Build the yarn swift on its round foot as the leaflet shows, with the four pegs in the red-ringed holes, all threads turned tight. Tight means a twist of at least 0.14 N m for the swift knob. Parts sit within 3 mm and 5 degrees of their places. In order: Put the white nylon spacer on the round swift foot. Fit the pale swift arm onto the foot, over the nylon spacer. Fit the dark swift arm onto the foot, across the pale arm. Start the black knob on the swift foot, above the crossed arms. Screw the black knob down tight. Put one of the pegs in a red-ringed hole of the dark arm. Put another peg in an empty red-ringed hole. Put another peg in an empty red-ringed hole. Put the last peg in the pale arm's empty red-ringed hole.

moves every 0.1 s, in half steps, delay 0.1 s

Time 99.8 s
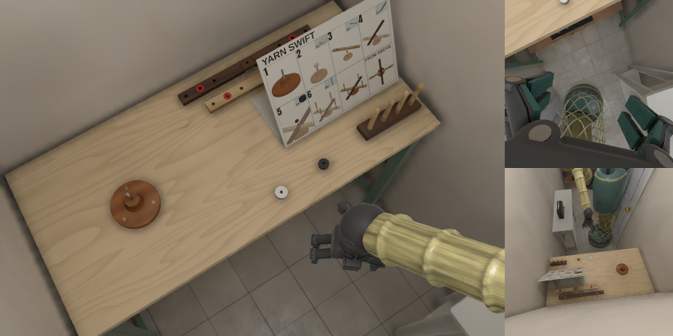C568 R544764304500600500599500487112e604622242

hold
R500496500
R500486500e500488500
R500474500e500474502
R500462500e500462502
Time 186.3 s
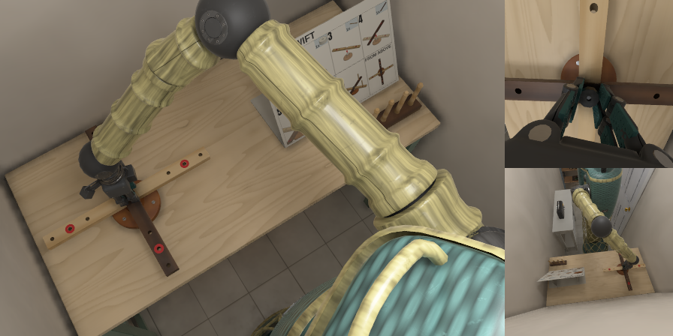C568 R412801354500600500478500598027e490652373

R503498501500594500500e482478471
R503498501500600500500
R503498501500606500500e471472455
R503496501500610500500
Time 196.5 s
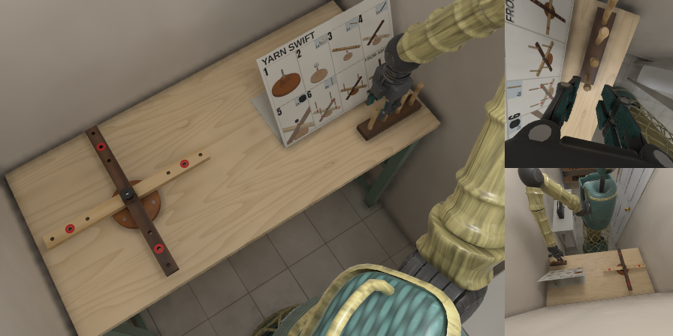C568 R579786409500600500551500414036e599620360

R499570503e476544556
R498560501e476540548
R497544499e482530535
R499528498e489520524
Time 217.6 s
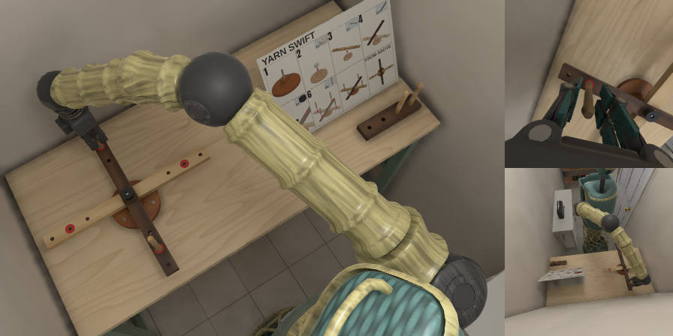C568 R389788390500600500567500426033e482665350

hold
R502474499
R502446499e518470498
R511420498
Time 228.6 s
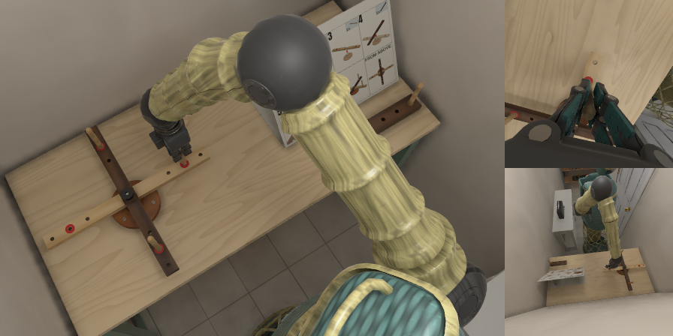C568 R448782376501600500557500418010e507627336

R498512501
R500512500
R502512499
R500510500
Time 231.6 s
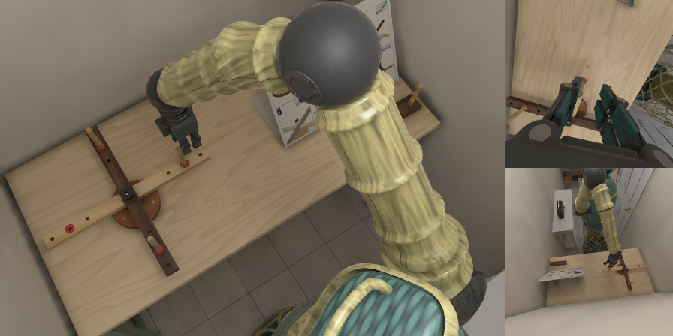C568 R457765377500600501557501418035e522616331

R604500507497502499500
R603508512
R605512518
R602510522502502499503e559488517
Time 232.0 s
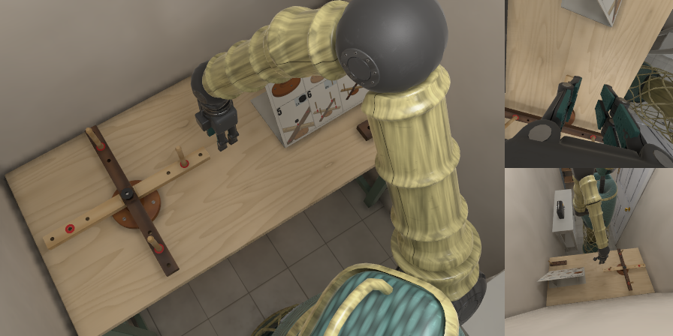C568 R479764378499600500556500417036e536610332

R603510527
R602510529501502497503
R602510532
R600510533e561500525
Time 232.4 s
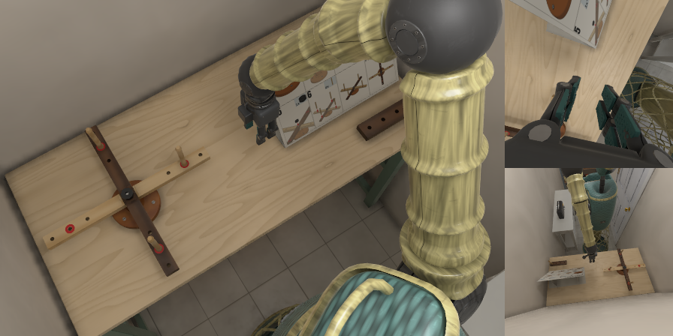C568 R502766384499600500555500417040e550608337

R599510536e564502525
R601510539500502500500
R599510539500502500503
R599510539501502497500
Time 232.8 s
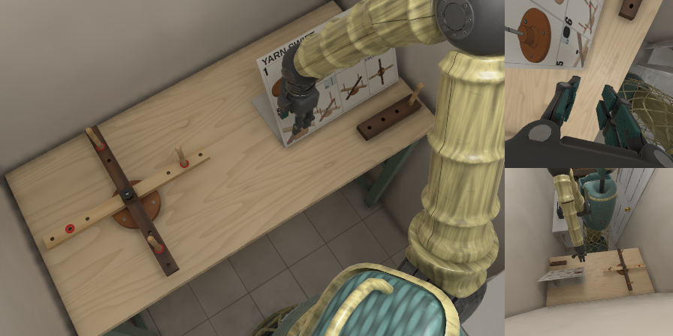C568 R524768392499600500555500416040e565608342

R597510540e552508519
R596510543e561510520
R599510543502502499500e560510519
R599510543e559512517
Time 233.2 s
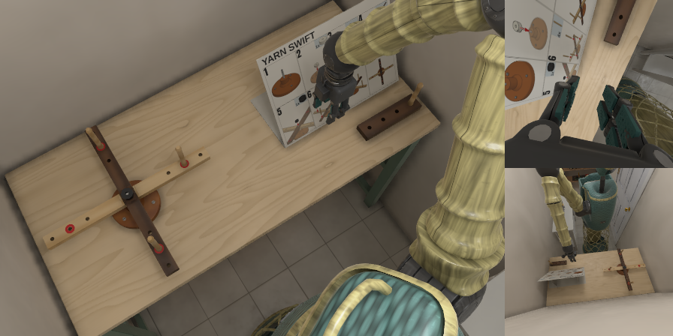C568 R546770400499600499554500416043e579610347

R596508543e560514516
R596508543501502497500e561516513
R599508543e558518513
R600510545e558520513
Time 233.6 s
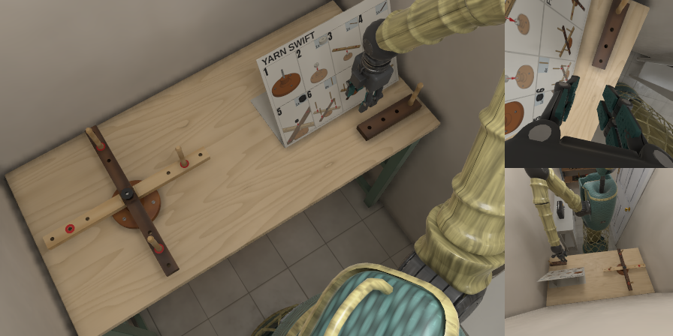C568 R567773409499600499553500415043e595613351

R597508544e560520512
R596508543501502497500e559522510
R596512543e542522513
R596516543e522520519
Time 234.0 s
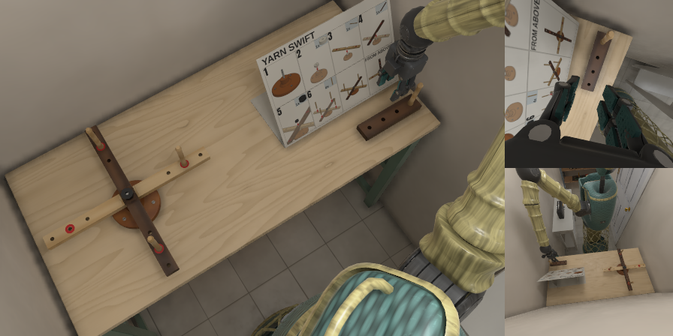C568 R589775419499600499552500415043e610618353

R588524541e504520528
R574534533e509526532
R546536520
R518532510
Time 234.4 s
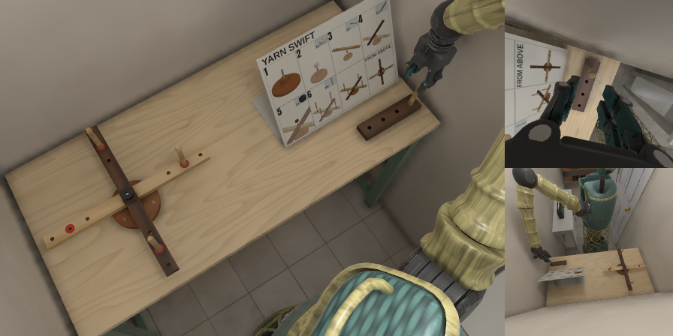C568 R607781427500600499552499415043e615624359

R502518503
R497504499
hold
hold
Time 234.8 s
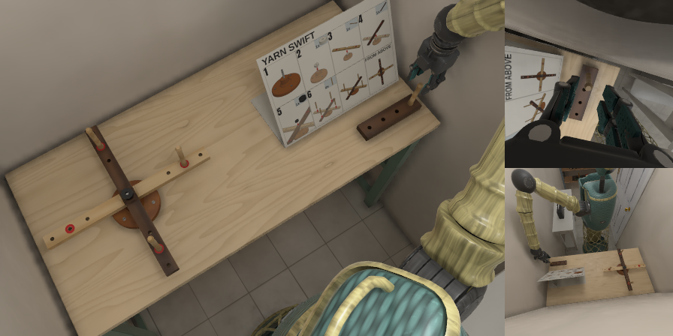C568 R610786428500600499552499415043e615627362

R503522501502502499497
R503546505500500500488
R502566506
R503572505
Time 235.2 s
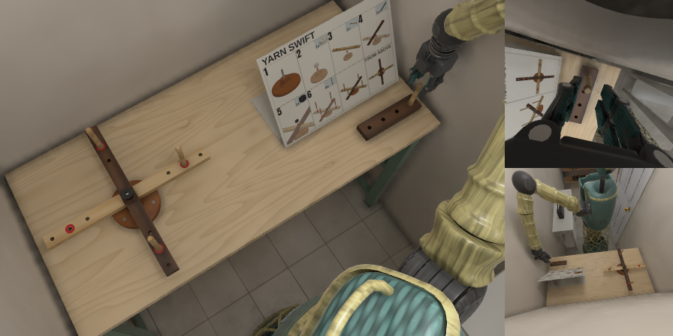C568 R610790428500600500552499414032e615630366

R503558501
R499538498
R498518497
hold
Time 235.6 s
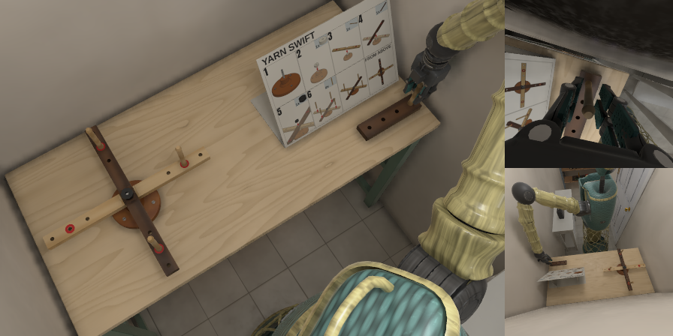C568 R611803429500600499552499415031e614638375

hold
R499498498500500500479
hold
hold
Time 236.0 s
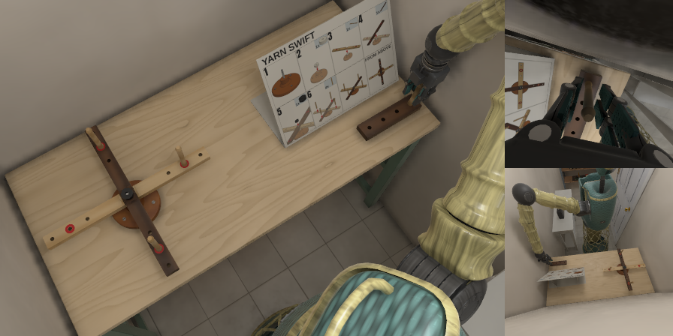C568 R611804429500600499552499415028e614639375

hold
hold
hold
R500474500e510484482
R496450498
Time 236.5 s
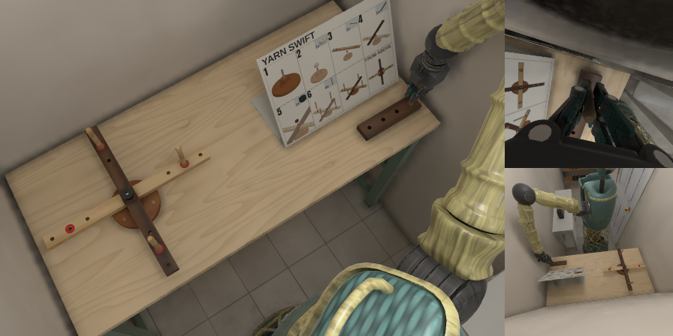C568 R611804429500600499552499415010e614639375

R481442489
R460448475
R432460465
R411472455500498500500e441462478
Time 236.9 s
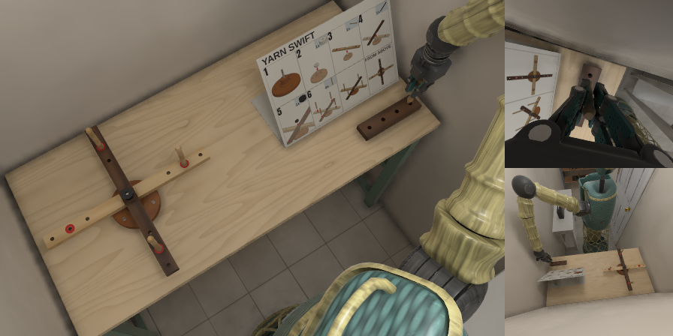C568 R607793427500600500552500415010e612630368

R403482448500494500500e436468482
R403488446500492500500e434472486
R402490447500492500500
R400490448498490501500
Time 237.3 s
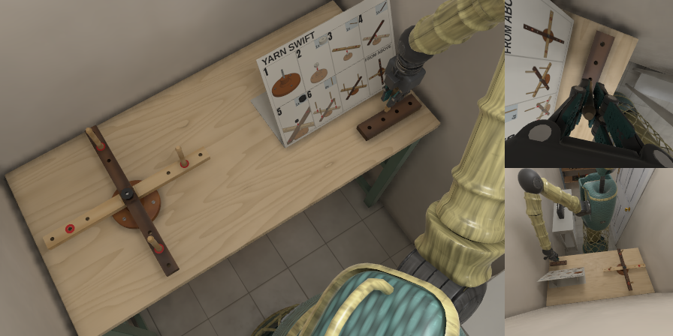C568 R587789416501600500555500416010e597623364

R400492448499488503500
R403492448501488502500
R404490447500488500500e438484481
R400490448498488501500e444486479
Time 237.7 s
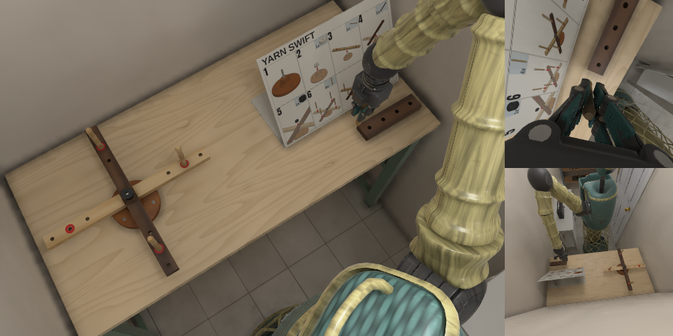C568 R565787405501600501562500421010e580618360

R400490448499488503500
R403492448499488503500
R399490451498488501500
R399490451498488501500
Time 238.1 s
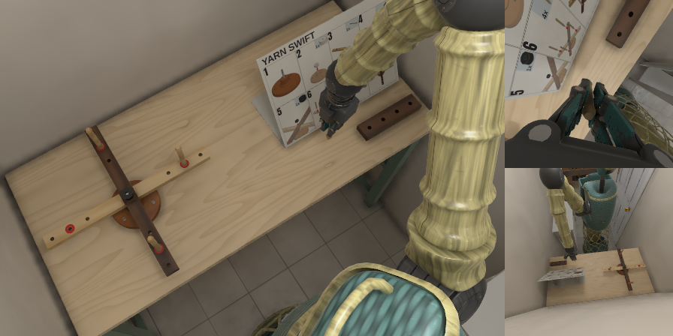C568 R544785393501600501568500427010e564615354

R399490451499488503500
R399490453499488503500e448496474
R397490454498488501500e448498474
R398492456498486501500e448500471
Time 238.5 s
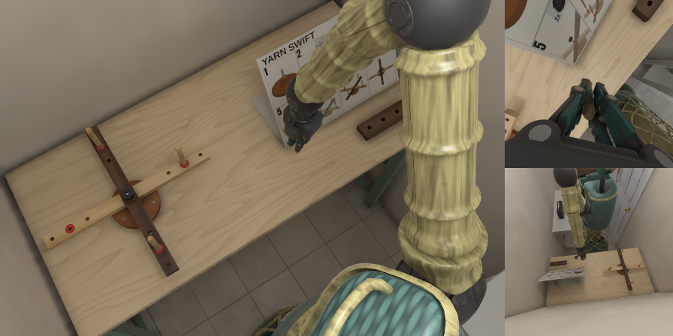C568 R522783382501600500575500434010e549613347

R396492457499488503500e448502471
R396490457499488503500e451502472
R395488458499488503500e452504474
R395490458498488501500e452506474
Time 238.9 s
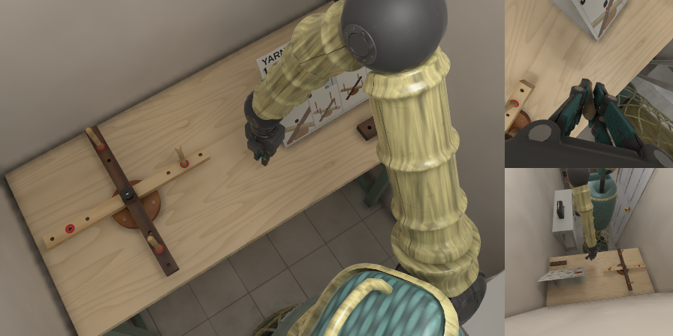C568 R500781373501600500581500441010e536614340

R394490461498488501500e452508474
R394490461499488503500e453510475
R394490461499488503500e454512477
R394490464501488502500e454514480
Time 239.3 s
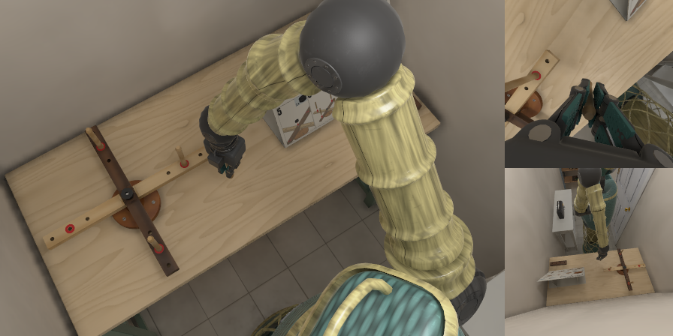C568 R477780364501600500586499448010e524615332

R395490466501488502500e454516480
R395490466498488501500e454518480
R394490464498488501500e455522481
R393490467499488503500
